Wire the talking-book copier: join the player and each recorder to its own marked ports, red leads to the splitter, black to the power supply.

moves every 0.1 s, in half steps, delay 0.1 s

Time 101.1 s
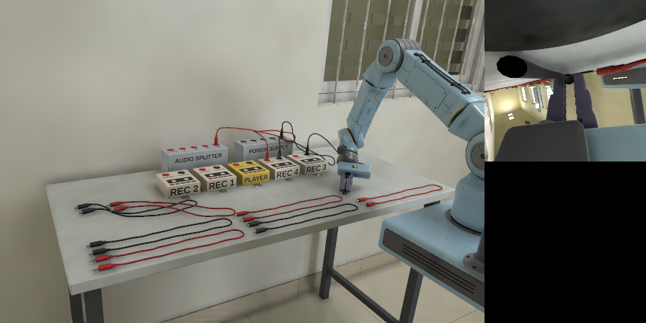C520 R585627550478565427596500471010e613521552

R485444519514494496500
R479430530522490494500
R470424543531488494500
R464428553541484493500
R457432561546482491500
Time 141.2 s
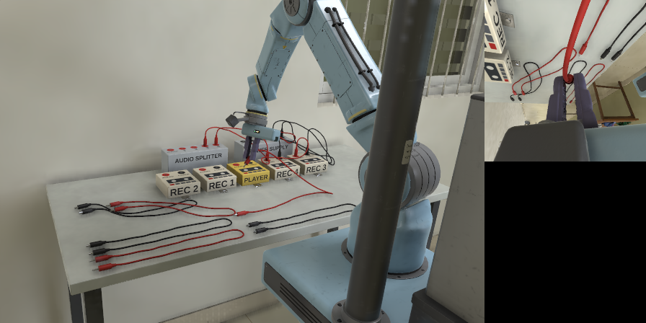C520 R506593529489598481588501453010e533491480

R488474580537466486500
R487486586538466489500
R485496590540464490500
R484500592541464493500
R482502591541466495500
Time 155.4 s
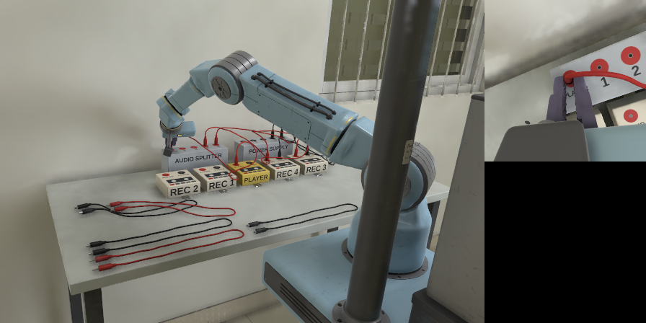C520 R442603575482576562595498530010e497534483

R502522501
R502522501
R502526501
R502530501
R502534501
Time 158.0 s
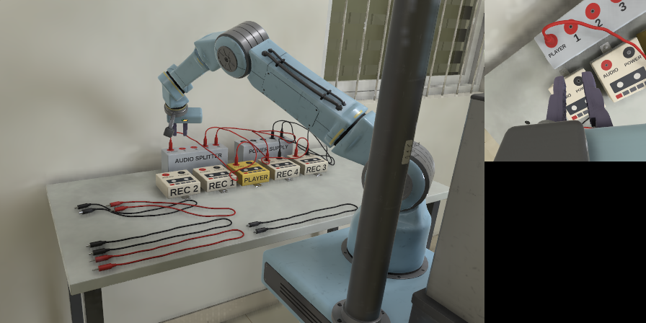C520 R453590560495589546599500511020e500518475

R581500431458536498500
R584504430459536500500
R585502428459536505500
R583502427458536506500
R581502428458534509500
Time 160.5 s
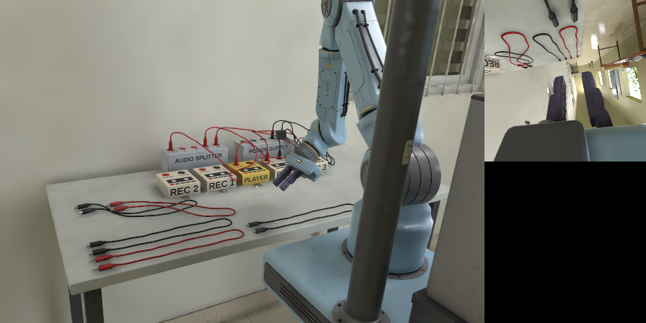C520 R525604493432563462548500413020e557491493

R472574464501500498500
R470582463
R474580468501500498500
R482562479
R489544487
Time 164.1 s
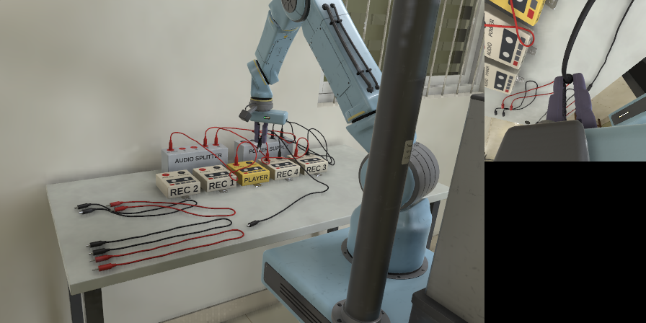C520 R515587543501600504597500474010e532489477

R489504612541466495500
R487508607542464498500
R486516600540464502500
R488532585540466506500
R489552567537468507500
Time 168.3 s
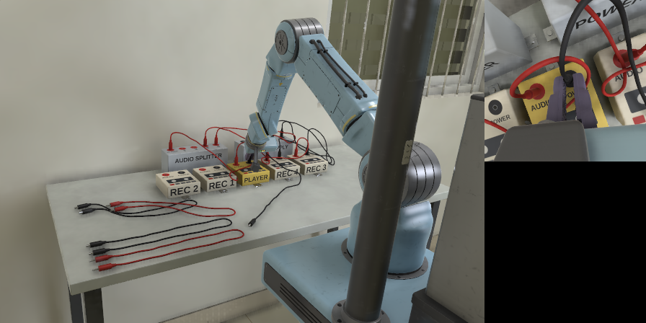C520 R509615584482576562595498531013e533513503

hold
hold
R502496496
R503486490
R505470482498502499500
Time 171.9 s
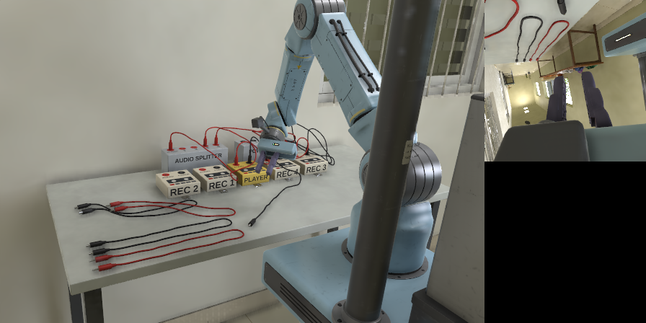C520 R514600503469563429591500459020e542499495

R483596461
R485590465
R489580471501498498500e462554520
R493560480e469546515
R495542488e483532511
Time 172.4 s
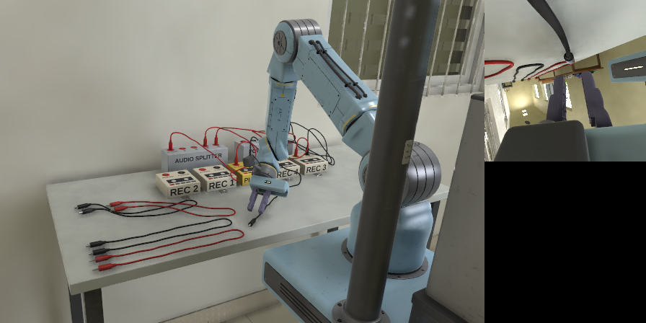C520 R510624494471564429592499461020e532513503

R498526495e492518507
R499514497
hold
hold
R500500500502500501480
hold
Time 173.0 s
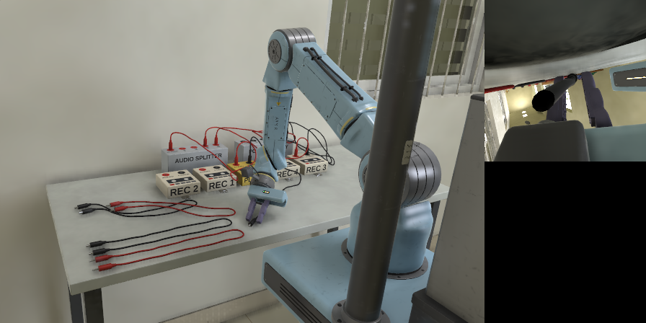C520 R510629493471564429592499461020e530519505

R500500500500500500500
hold
hold
hold
hold
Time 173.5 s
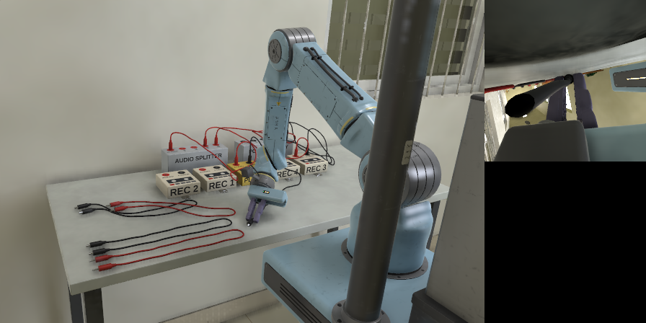C520 R510629493470564429592500461010e530518505

R500492500
R499482502
R499464511504498497500
R499448522509496496500
R499430538519492494500
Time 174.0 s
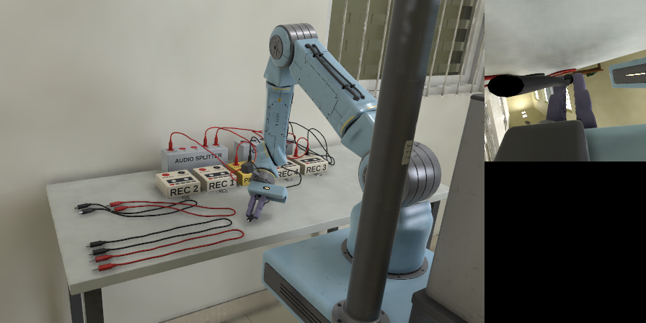C520 R510625494471565430592499461010e530515502

R499418556527488492500
R498412574535482490500
R499418589541480488500
R497424601545478488500
R495432609546478491500
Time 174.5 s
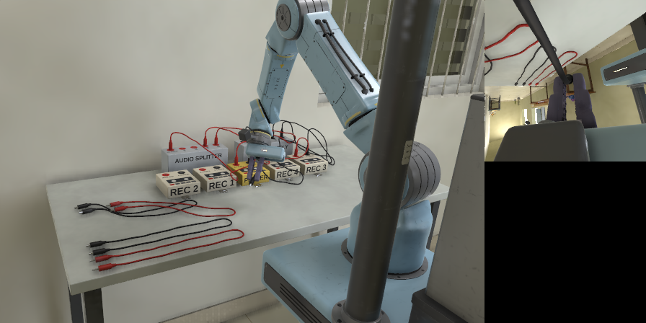C520 R510603511485584448596500474010e532497488

R495444618548478492500
R496456623549478495500
R493472629549478497500
R491488632549480497500
R490498638550480500500
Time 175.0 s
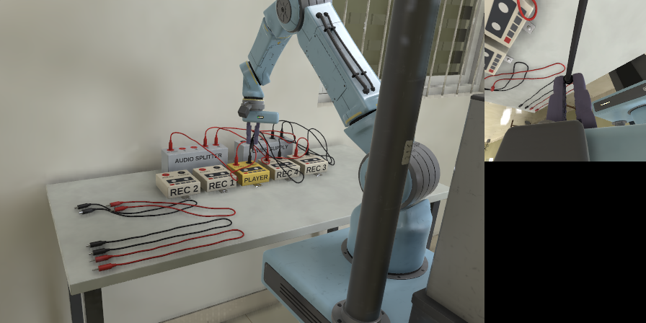C520 R509588546499600492600501496010e530496485

R489502640551478503500
R491502641550478505500
R489504637549478506500
R489506636548478508500
R489510633547480510500
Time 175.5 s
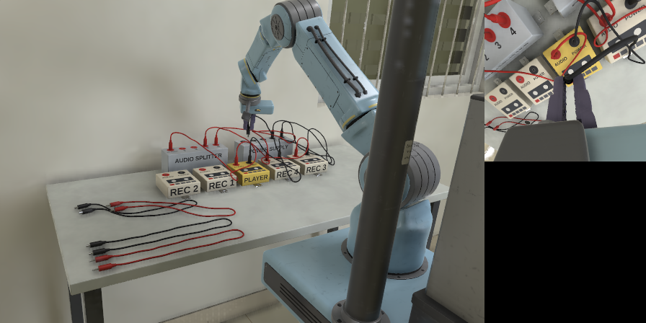C520 R506587580495595532599500515010e530504493

R488520614542482511500
R488532592534484509500
R493540562523490508500
R496546537513494505500
R499538515505498503500
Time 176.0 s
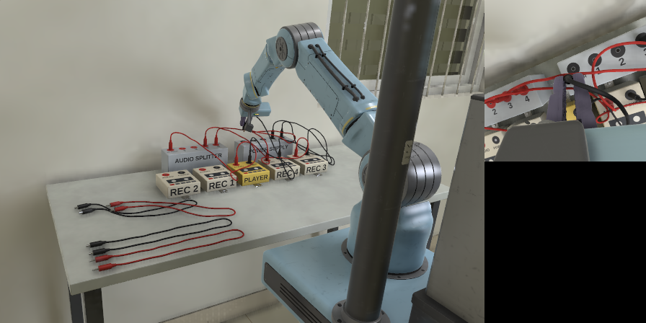C520 R504592607482578559596500530010e535517506

R498524504502500501500
R500514500
R500506500
hold
hold
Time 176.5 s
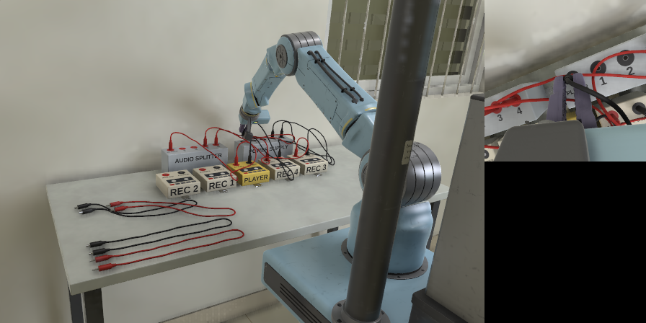C520 R503598609480577561595500530010e535521509

R503506495
R507510492
R507510492
R504508497
R500506504
R497504510
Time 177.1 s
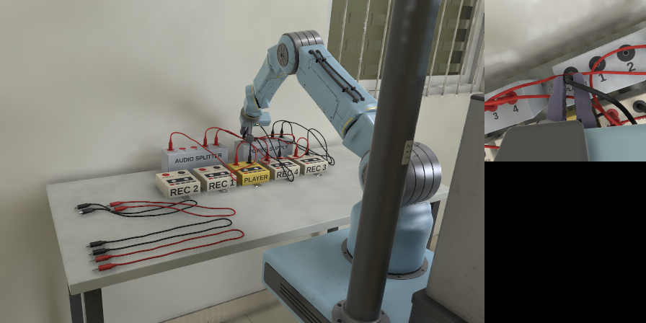C520 R504600608480577561595500530010e536520509

R498500508
hold
hold
hold
R502492496
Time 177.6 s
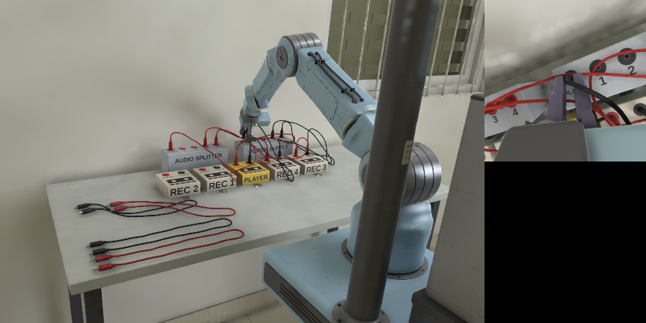C520 R504600609480577561595500530010e535522510

R504482493
R506482485
R509490480
R507506483
R503518495
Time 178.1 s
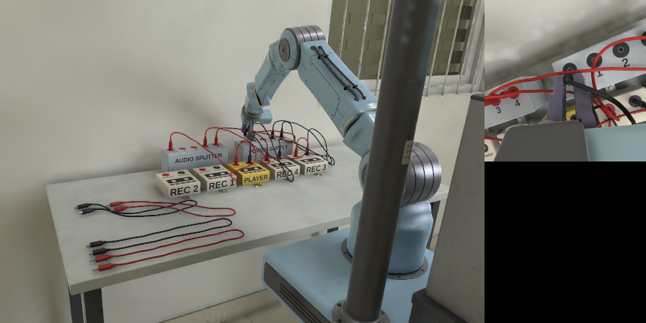C520 R506597605480577561595500530010e537517507

R495520509
R493510517
R494502519
R495502518
R496500511
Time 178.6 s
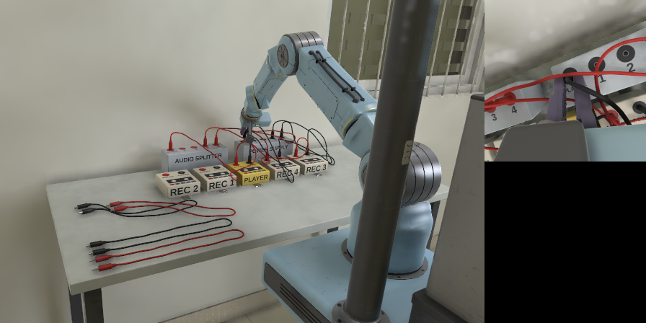C520 R504600609480577561595500530010e536521509

hold
R500500500
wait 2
R500504500499500497500
R501506498
R499510497499500497500
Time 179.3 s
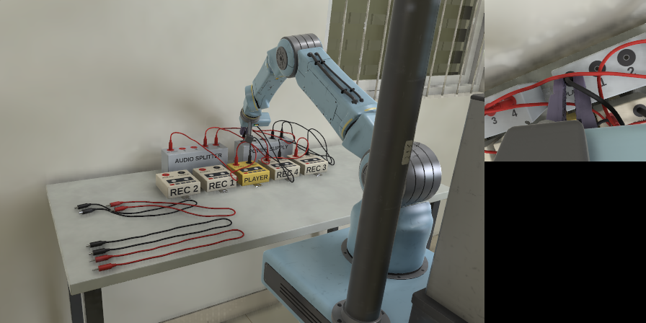C520 R504600610481577561595500530010e535522510

R498510499
R498510499
R500512500
R500516500
R500520500
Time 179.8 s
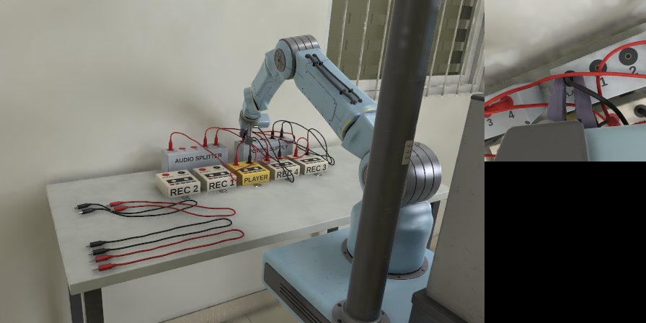C520 R504602609482577561595498531010e534523510

R501520498
R501524498
R501528498
R500524500
R500528500
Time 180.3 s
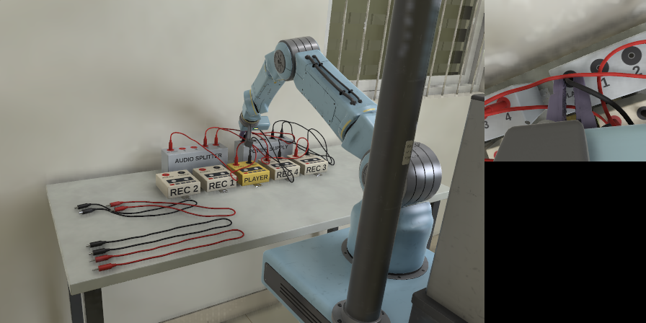C520 R504604609481576562595498531010e534524510

R500532500
R500538500
R499504502498500499500
R499504502496500498500
hold
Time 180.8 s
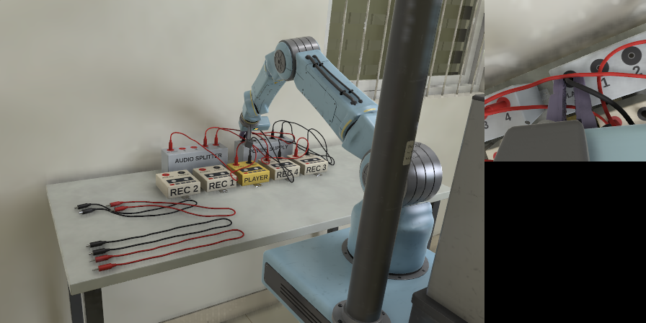C520 R504604609481576563595498530010e534524510

hold
hold
hold
R500500500
hold
hold
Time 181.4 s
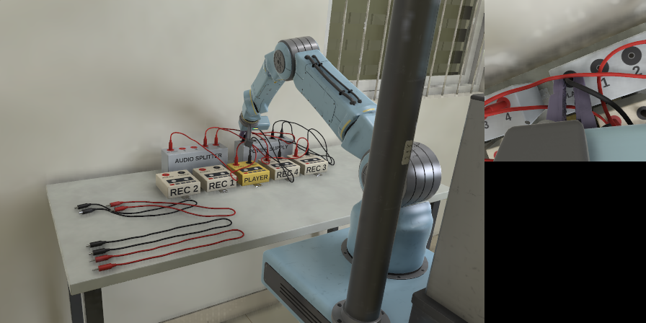C520 R504604609482577562595498531009e534524510

hold
R500500500500500500511
hold
hold
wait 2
R502498496498500499500
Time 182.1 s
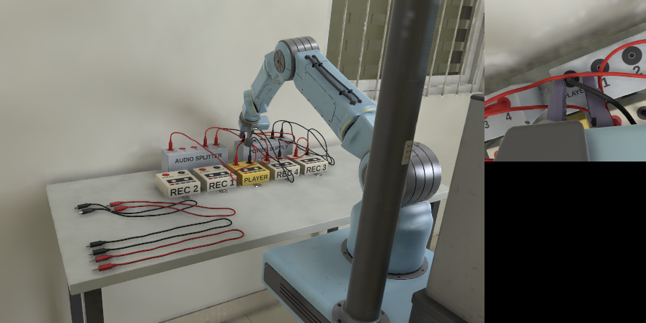C520 R504604609482577562595498531021e534524510

R503492490
R504476480496502500500
R505460471494506499500
R502452460489512496500
R496452450481516497500
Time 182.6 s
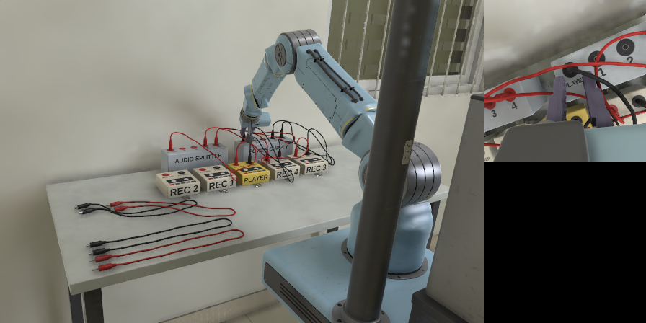C520 R505597604484579559596499528021e532516504

R482462442472524496500
R469474435467530493500
R452490426462534495500
R443500421461536497500
R438506418459536500500
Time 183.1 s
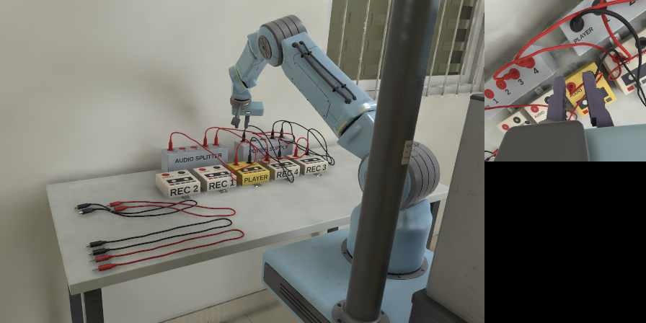C520 R497590587499593536600500502021e519515495

R434508416458534502500
R434506416459534505500
R432506420459534507500
R432506417460536510500
R430506416460536515500
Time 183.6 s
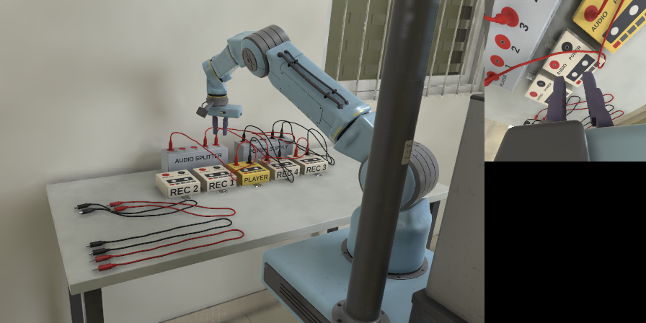C520 R479591565500600500596500470021e513521493

R429504418463534518500
R431504419463534518500
R427504417463536521500
R428502419467534523500
R429502422468534526500
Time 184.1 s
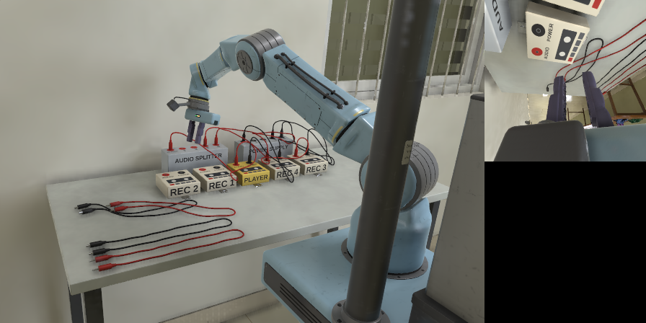C520 R460592543478593471581501441021e510520490

R427500421468536528500
R429500425473534529500
R428500427475534529500e491480470
R437500436478530527500
R448500449483524523500
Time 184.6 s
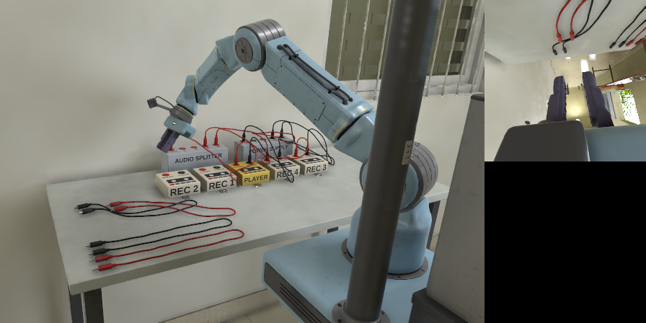C520 R440592523445574461558501419021e509514483

R466498463488518518500
R479502477492512511500
R490500490
hold
hold
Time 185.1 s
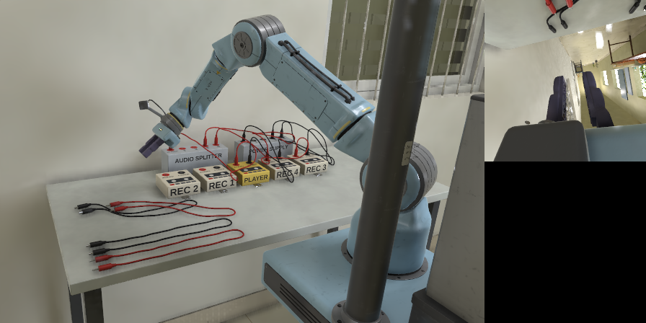C520 R433592516432564463548500412021e508513481

R500502500
R494514494500498500500
R488530489500496500500
R477556480500494500500
R469578474502490501500
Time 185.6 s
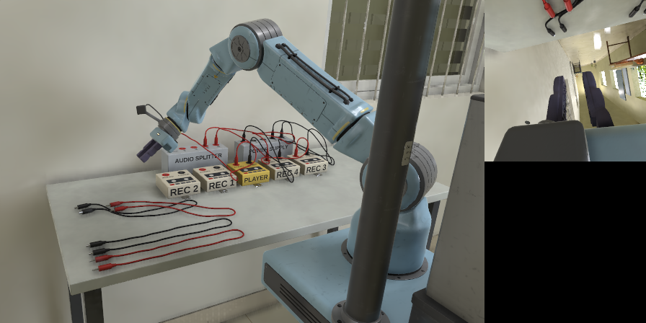C520 R432596514433564461550500413021e507515482

R463592468502488501500
R463594468500490500500
R465590472501492498500
R473578478501494498500
R482560483500496500500
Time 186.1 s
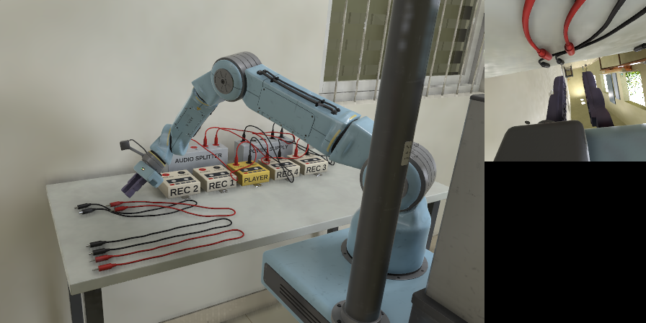C520 R421622506438564456558500419021e497537484

R489542492
R495524497
R498514499
hold
hold
R500506500500500500480
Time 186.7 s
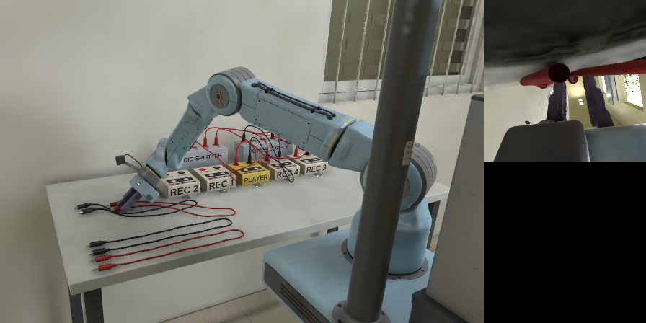C520 R420628505437564455559500419021e495542485

hold
hold
hold
hold
hold
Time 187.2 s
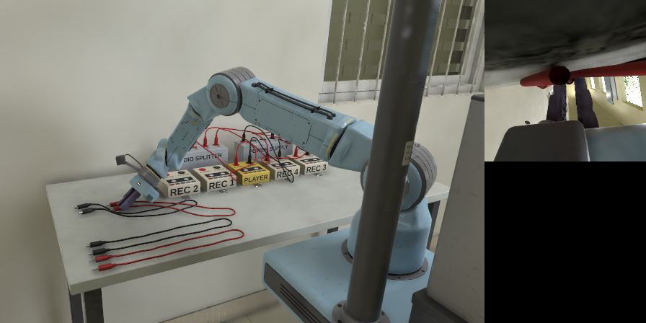C520 R420628505437563455559501419011e495542485

R500502500
R500494500
R505476503502498496500
R511456508505494496500
R518442517508488489500
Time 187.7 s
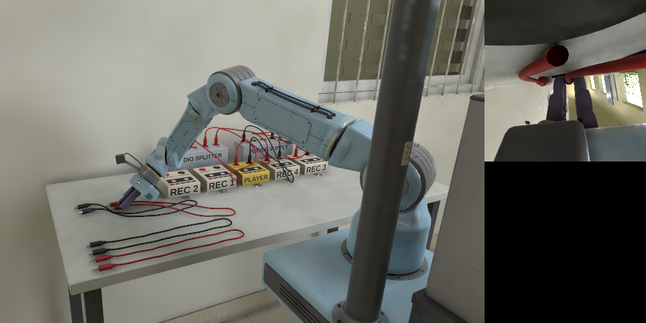C520 R420625505439565455560501420010e496538484

R526434523514482483500e501458478
R535430533521476478500
R543434537526470473500
R549438548532468472500
R554444550533466473500
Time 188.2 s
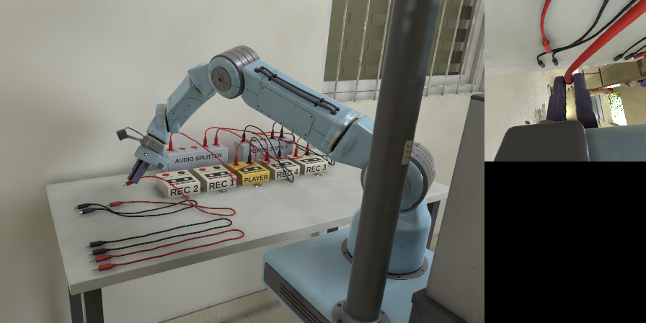C520 R428609512459580457573501432010e497529480

R557446554537466475500
R559450560538466477500
R559452560539464478500
R559458562540464481500
R560464565543464485500
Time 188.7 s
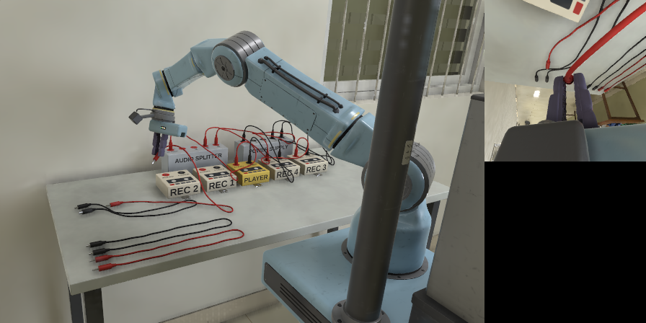C520 R443595527489597479591501458010e499522477

R560476565542466486500
R563484569544466490500
R564492571545466493500
R564500571543466496500
R557506567544466499500
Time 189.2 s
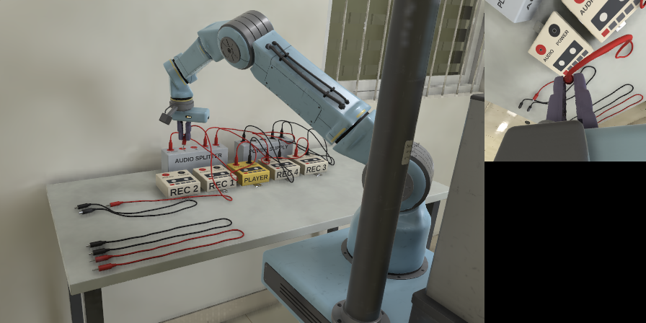C520 R460588545501598518599501489010e502512471

R548516563545466502500e509480487
R534530551542466502500e502492492
R520548538538470505500
R510562528533476507500
R502568517527480505500
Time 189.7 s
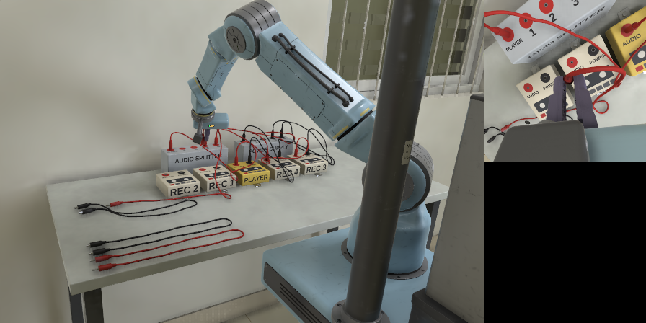C520 R471594559489585552598500520010e505507470

R497564510516486504500
R497548505508492502500
R499532502
R500516500502500501500
hold
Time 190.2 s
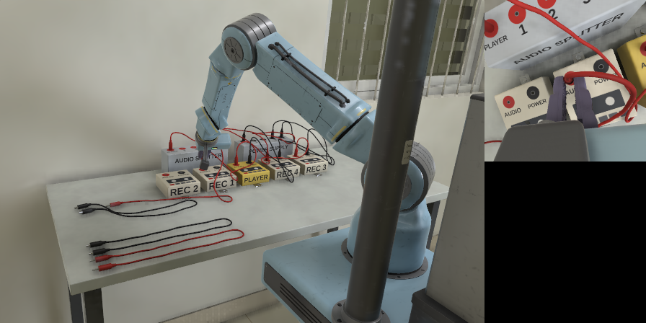C520 R471609562481577561595500531010e504514476

R500502500
hold
hold
R500502500
R498506499499500497500
R498508499500500496500
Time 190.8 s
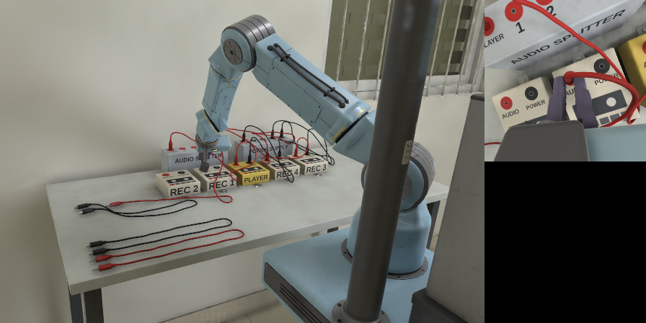C520 R471610562481577561595500530010e503514476

R498510499501500494500
R498510499
R498510499
R500510500
R500512500
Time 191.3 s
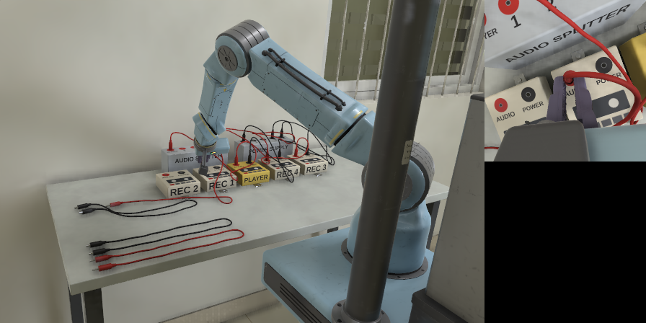C520 R470613562483577562595497530010e500518475

R500512500
R500512500
R500516500
R500518500
R500518500
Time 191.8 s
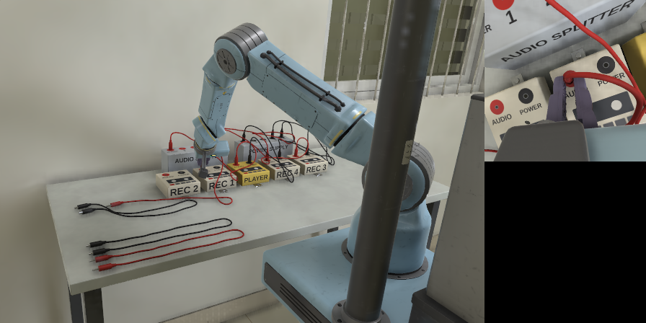C520 R470614562483576562595497530010e500519475

R500522500
R500524500
R502528501
R502528501
R499502502500500500500
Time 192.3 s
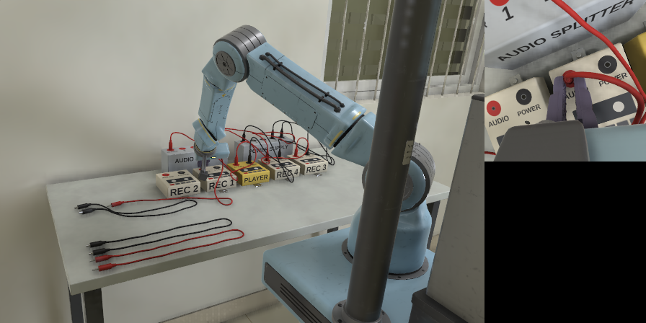C520 R470616562483576563595497530010e499520476

R500502500498500499500
hold
hold
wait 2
R500502500498500499510
hold
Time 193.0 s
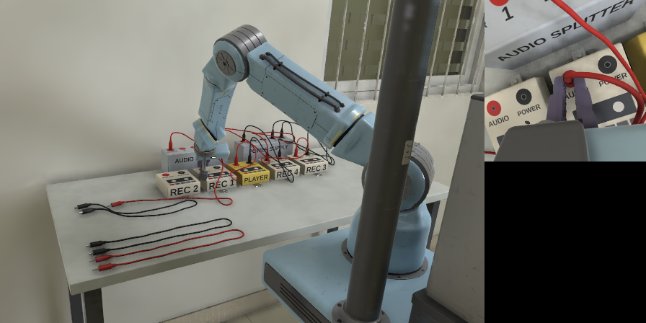C520 R470616562483576563595497530010e499520476

hold
hold
R503498499
R502494496
R500488491
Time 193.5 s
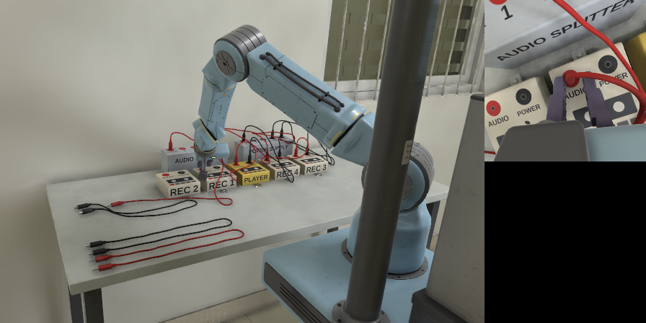C520 R470616562483577562595496530021e499520476

R502474483498502499500
R505460478494506499500
R507446474486512497500
R508440473478518495500
R506438476469524494500e516466484
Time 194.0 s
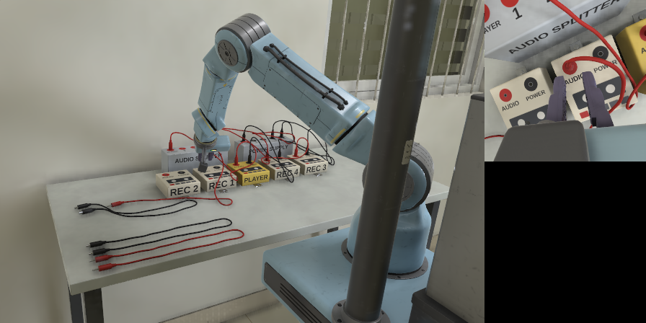C520 R471608557487580559596497526021e501513470

R506442481463530496500e526472507
R502446480459534496500e527482522
R493454476458534498500e520498527
R480468471457534499500
R466482466455534503500
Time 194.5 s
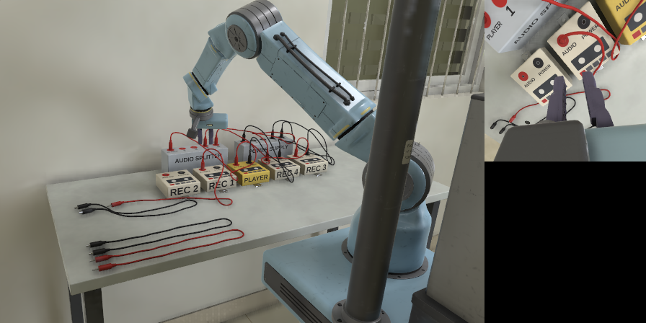C520 R471592550502596527600498497021e506508473

R452494462455536507500
R446504461456534510500
R441508458457534513500
R440506460458534514500
R438504459458534518500
